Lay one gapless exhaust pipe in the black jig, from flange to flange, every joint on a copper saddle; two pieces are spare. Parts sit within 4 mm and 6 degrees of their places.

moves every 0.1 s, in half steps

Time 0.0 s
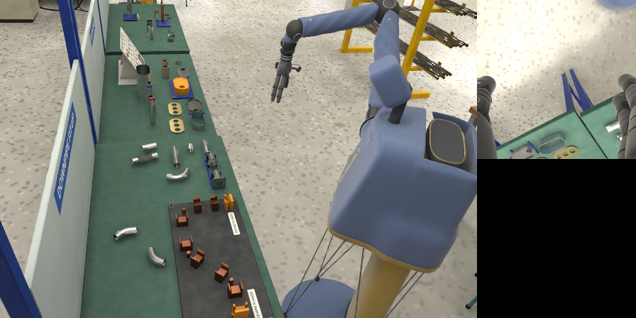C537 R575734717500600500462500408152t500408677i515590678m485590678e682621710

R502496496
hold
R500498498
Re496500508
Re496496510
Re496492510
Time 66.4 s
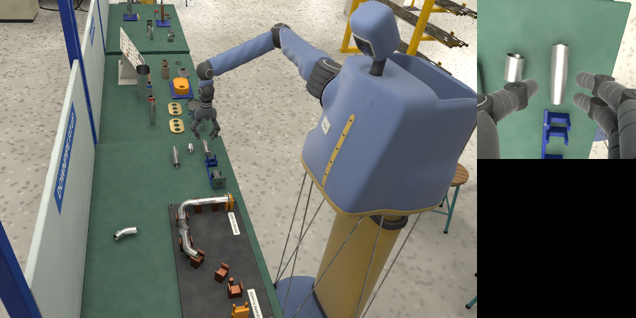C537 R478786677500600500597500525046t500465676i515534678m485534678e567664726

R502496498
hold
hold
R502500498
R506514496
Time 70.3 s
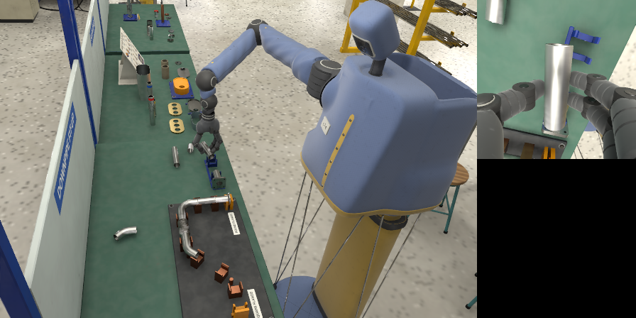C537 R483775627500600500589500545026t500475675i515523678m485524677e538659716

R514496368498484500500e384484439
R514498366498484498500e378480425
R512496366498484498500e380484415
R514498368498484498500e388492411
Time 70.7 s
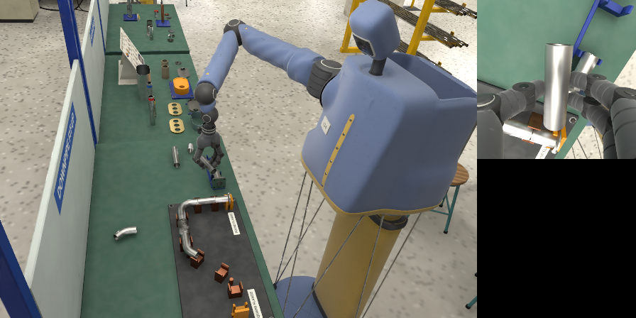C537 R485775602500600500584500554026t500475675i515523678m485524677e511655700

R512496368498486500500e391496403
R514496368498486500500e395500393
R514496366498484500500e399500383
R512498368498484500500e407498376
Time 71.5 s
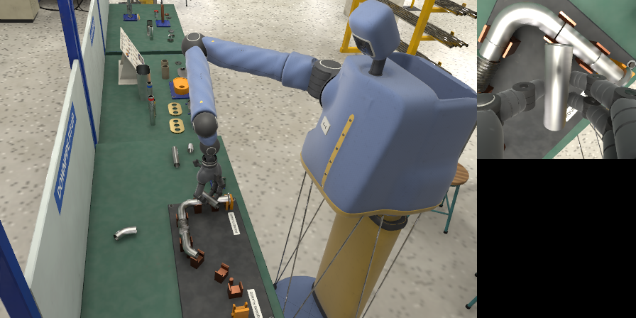C537 R490775543501600500569500573026t500475675i515523678m485524677e469654645

R514496368498484500500e452502367
R514498368498484500500
R512498368500486500500
R512496368500486500500
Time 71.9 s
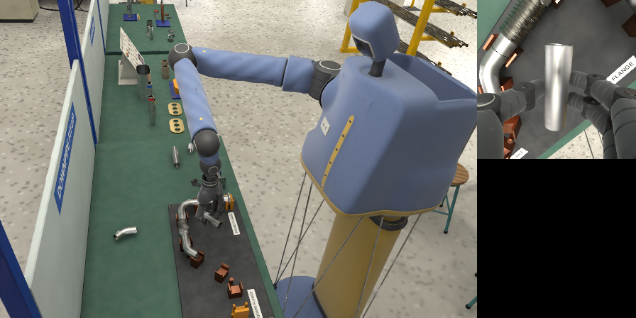C537 R492775515502600500560499580026t500475675i515523678m485524677e460655614

R514500368498486500500e483508374
R515502372498486500500e491510378
R513506380498490502500e497506384
R511512400498494502500e501480398
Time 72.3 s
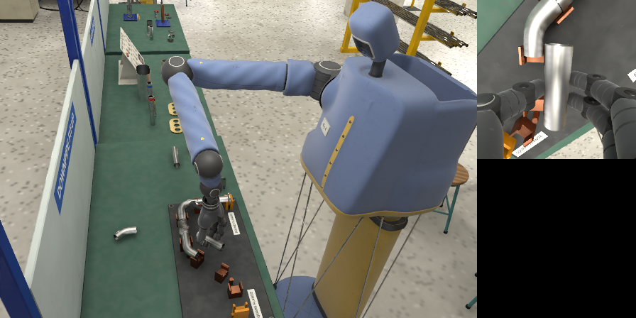C537 R494777488502600500553499585026t500475675i515523678m485524677e457657586

R508514424e506472416
R505516452
R503520474
R502512490
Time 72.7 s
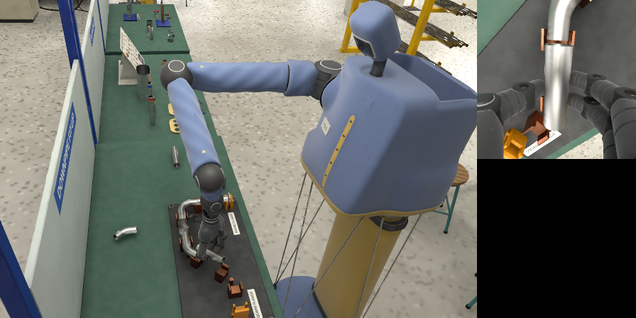C537 R495781479502600500553500585026t500475675i515523678m485524677e458654572

R502502496
hold
hold
hold
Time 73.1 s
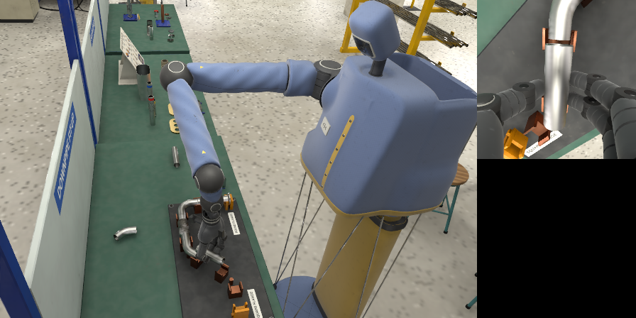C537 R495781479501600499553500585026t500475675i515523678m485524677e458655572

hold
R502498502
R504498502
hold
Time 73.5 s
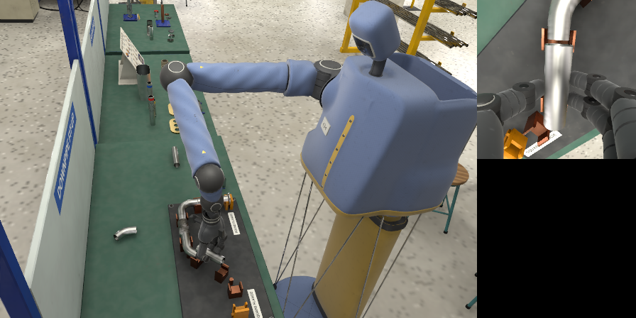C537 R495782479501600499553500585026t500475675i515523678m485524677e458655572

hold
hold
R502510498
R502524496500502502500
R502532498
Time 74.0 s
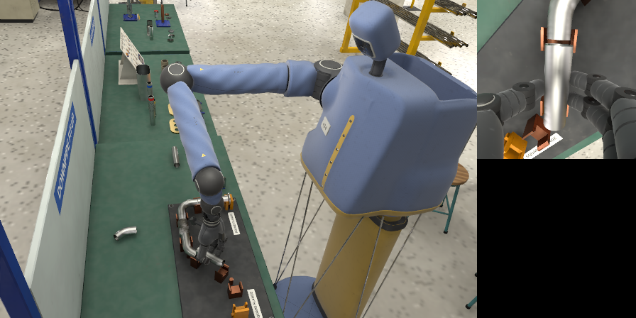C537 R495785479501600499554500584026t500475675i515523678m485524677e458657572

R502528498
R500524500
R500522500
R500518500
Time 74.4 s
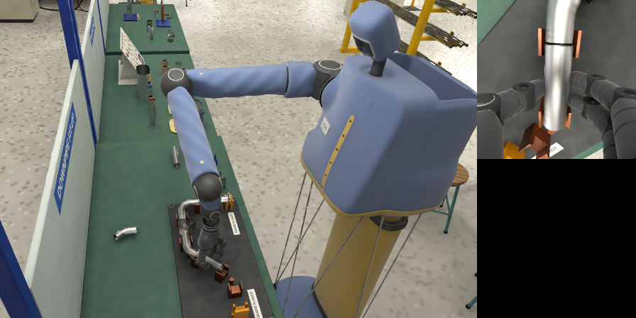C537 R495791479501600499554500584026t500475675i515523678m485524677e459661571

R502514500
R502508500
hold
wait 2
Rt500509497i500492498m500492498
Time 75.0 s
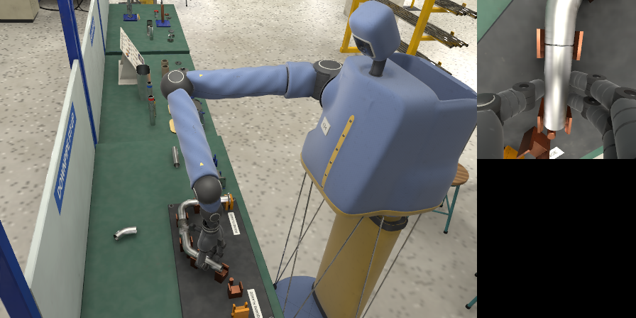C537 R495793479501600499554501584026t500475676i515523678m485524678e459663571

R502496498t500500499i500499500m500499500
R502494498t500499500i500501500m500501500
Rt500498500i500503500m500503500
R504494500t500497500i500504500m500504500
R504492500t500494500i500507500m500506500
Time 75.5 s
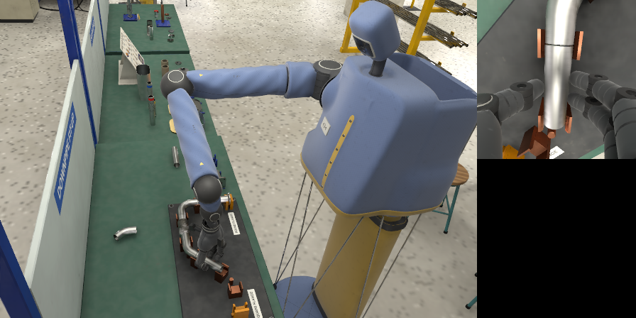C537 R495792479501600499554501584032t500472676i515527678m485527678e459663571

R502484498t500494500m500506500
R502474498t500496501
R502458502i500502500e498470508
R500444508e496460518
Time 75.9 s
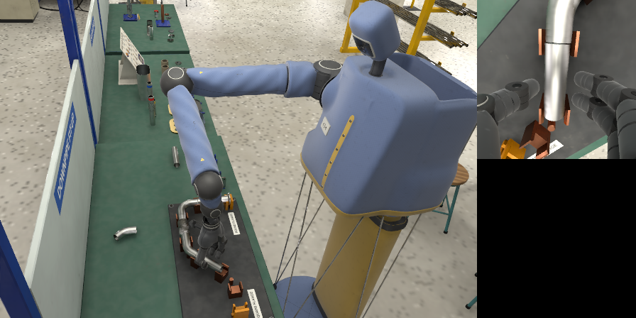C537 R495787480501600499554501584044t500466676i515532678m485532678e458659572

R499432534502502498500e493452538
R498432566506506496500
R493446596512514492500
R491470618518522488500e498470590
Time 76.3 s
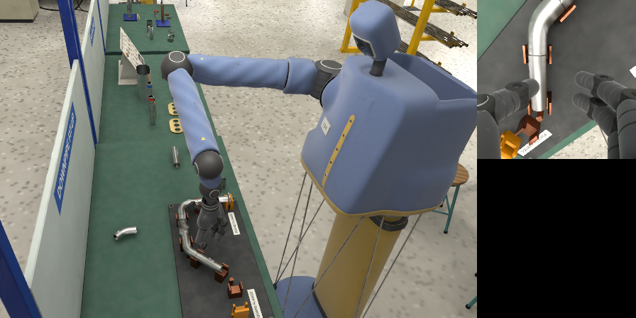C537 R494774492503600502558496582044t500466677i515533678m485533678e458649584

R492488630520526483500e506452580
R492494630522526483500e506456582
R492496630522526481500e508468588
R490500632520526481500e512466590
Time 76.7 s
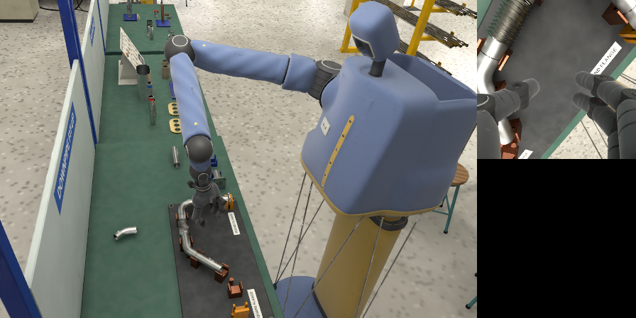C537 R492773520516598514570479568044t500466677i515533678m485533678e459641602

R490500634518526482500e518474592
R490500634517526480500e519494604
R490500634517526480500e523508605
R490500632515526480500e527510605
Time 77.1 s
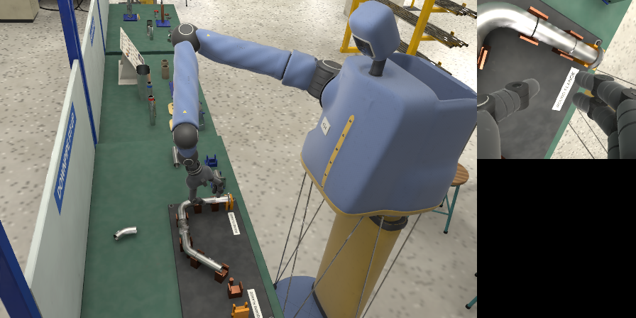C537 R489773548533592520577462551044t500466677i515533678m485533678e463638624

R492500634515526478500e531514603
R490498632513526478500e535510599
R490502632513524478500e534514591
R490506632511524478500e534514581
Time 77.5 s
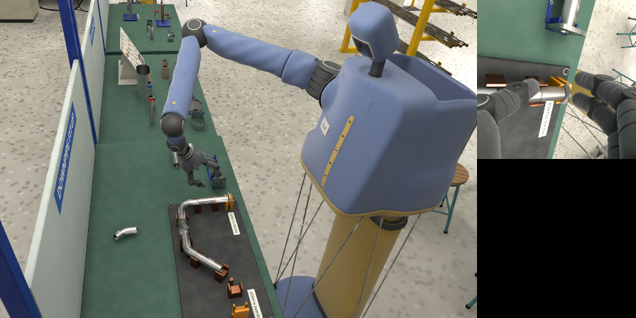C537 R487773577551584519578446532044t500466677i515533678m485533678e471640646

R491514628509524478500
R493524620510520482500
R495536594506512488500
R496542564504506494500
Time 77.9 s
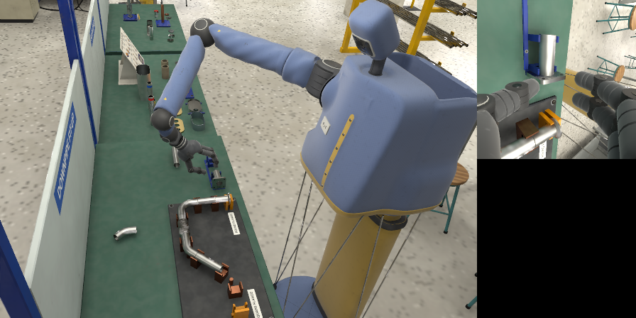C537 R486778601564575514573434518044t500466677i515533678m485533678e477644660

R501540534
R500532512
R502516502
R502504498
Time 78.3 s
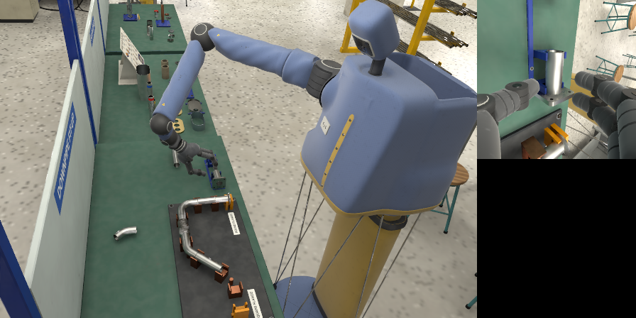C537 R485785606565574515572433517044t500466677i515533678m485533678e477649661

hold
hold
hold
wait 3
R502496498
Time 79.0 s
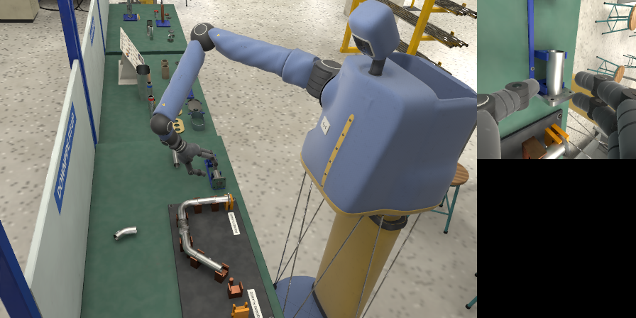C537 R485786606565575515573434517044t500466677i515533678m485533678e477649661

hold
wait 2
R514512498e496506492
R524528499
R534538501
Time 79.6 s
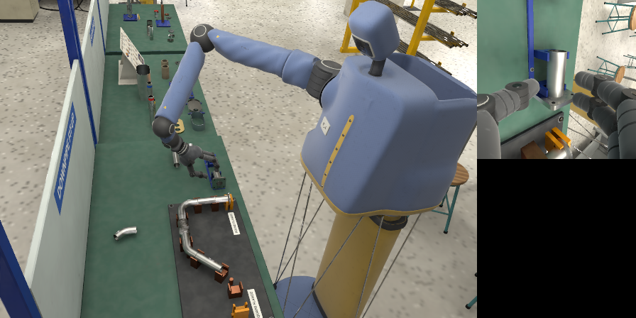C537 R488790606565575515573433517044t500466677i515533678m485533678e477650660

R538540503500500500500
R536534505
R526526503
R520518503
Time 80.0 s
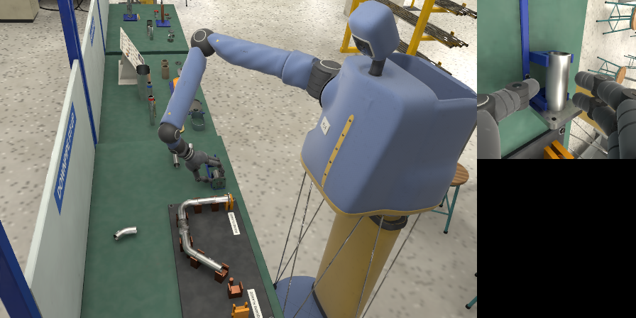C537 R494797607565574515572433517044t500466677i515533678m485533678e477655661

R518514502
hold
Rt500498500
R504500500
Rt500496501
Rt500502501i500496500m500496500
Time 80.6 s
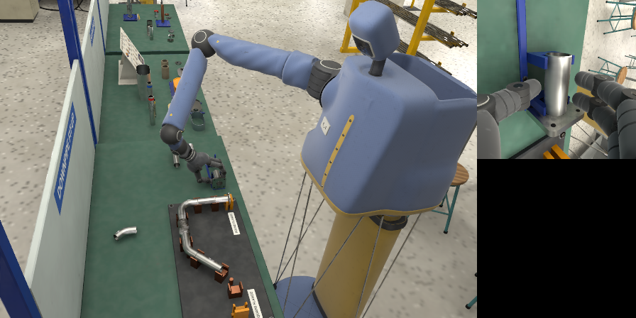C537 R496798607565575515573434517042t500468676i515533678m485533678e478656662

Rt500503501i500495500m500495500
Rt500504500i500495500
Rt500505500i500495500m500495500
Rt500505500i500495500m500495500
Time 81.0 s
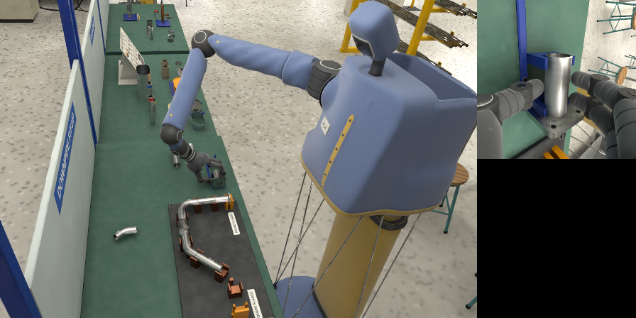C537 R496799608565575515573433517032t500473676i515527678m485528678e478657662

R502496498t500505500i500495500
Rt500501500i500499500m500499500
Rt500508497i500494498m500494498
Rt500516494i500488496m500488496
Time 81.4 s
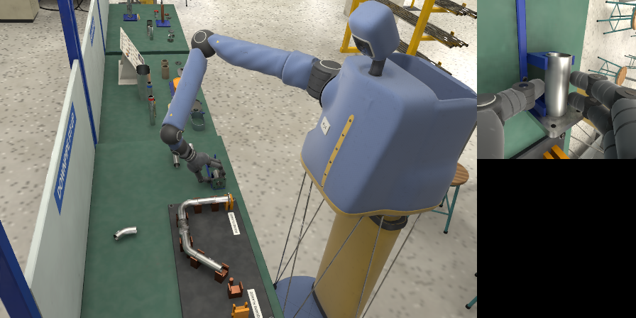C537 R496799608565575515573433517029t500474677i515525678m485526678e478656662

Rt500522491i500483494m500484494
Rt500520492
Rt500521492m500484495
hold
hold
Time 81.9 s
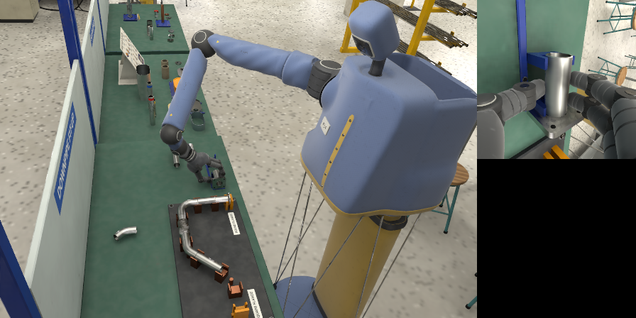C537 R496799608565575515573433517026t500476676i515524678m485525677e478656662

R502482498
R502464498
R502442498e508466512
R502422494
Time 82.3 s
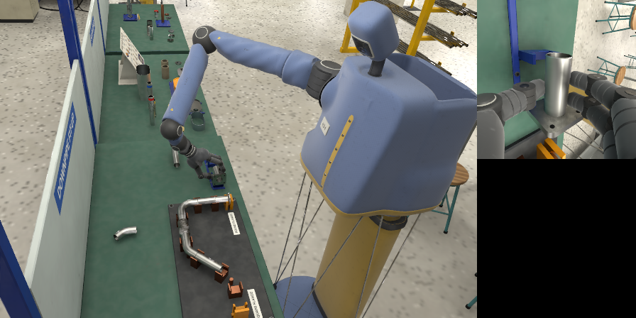C537 R496793608565575515573434517026t500476676i515524677m485524678e479653664

R505404474
R509398448
R514418416e481468465
R517444389e462480433
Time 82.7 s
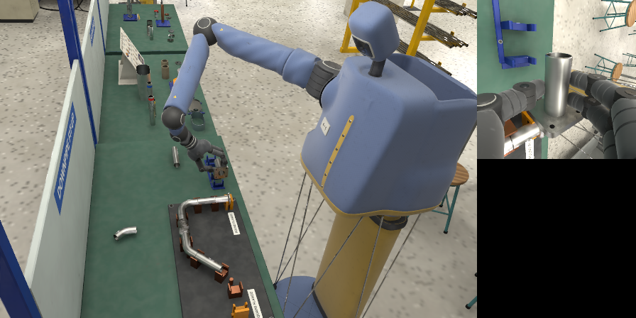C537 R498773594564575515573434517026t500475676i515524677m485524678e479644663

R519470371
R520488367
R524498367e456522409
R524498369e459522405
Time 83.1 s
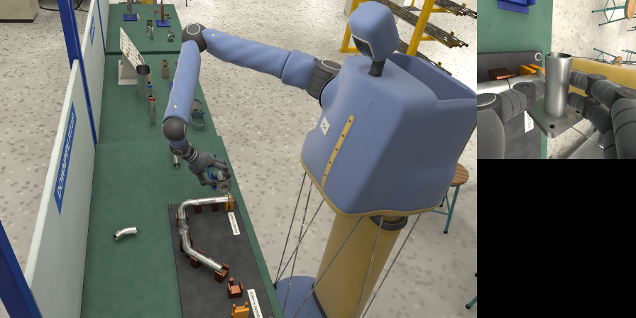C537 R501770567565575516573433517026t500475676i515524677m485524678e469645645

R522498369e463524403
R522498367e465522403
R520500365498502502500e469520399
R520500365e473524399
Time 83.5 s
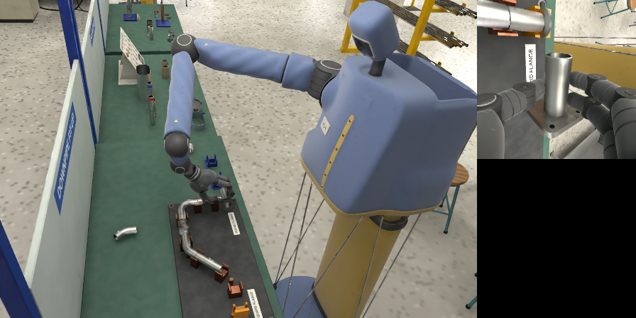C537 R506770540564575516573434516026t500475676i515524677m485524678e462648622

R520498365e479526397
R522500367e483526394
R522498367e487522392
R520498367e493522390
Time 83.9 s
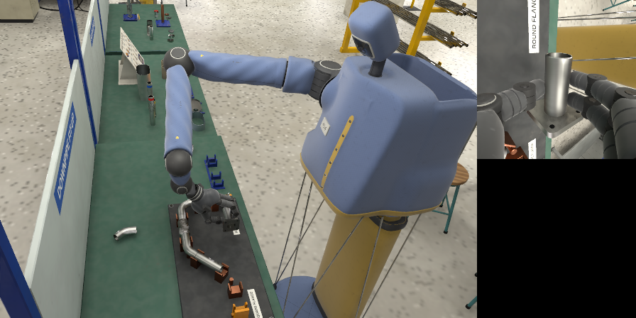C537 R510770512564575516573434516026t500475676i515524677m485524678e458653599

R520500365e497524388
R520500365e503522386
R522500367498500502500e509518384
R520498367e513514382
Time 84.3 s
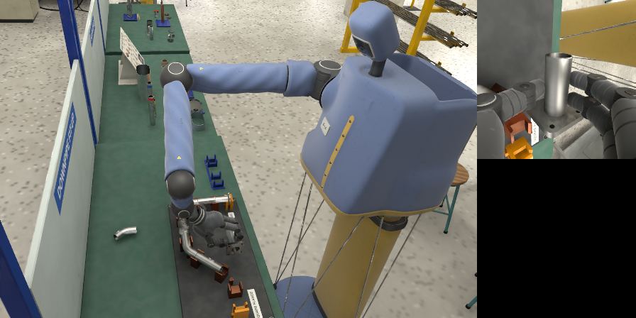C537 R514771484564575516573434517026t500475676i515524677m485524678e458656573

R520500367e519516381
R520500367e525516381
R521506373e531516385
R521512381498502502500e533516391
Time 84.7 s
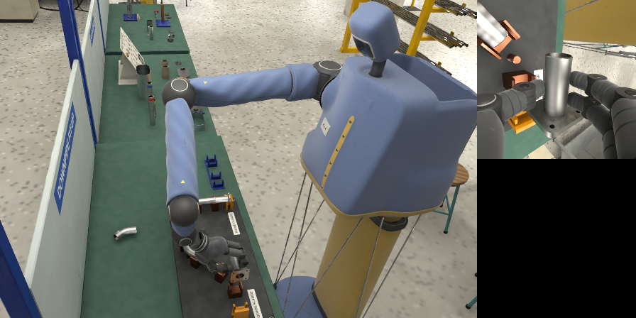C537 R518772457564575516573434517026t500475676i515524677m485524678e464659548

R517520401
R512526426
R507528456
R503526478
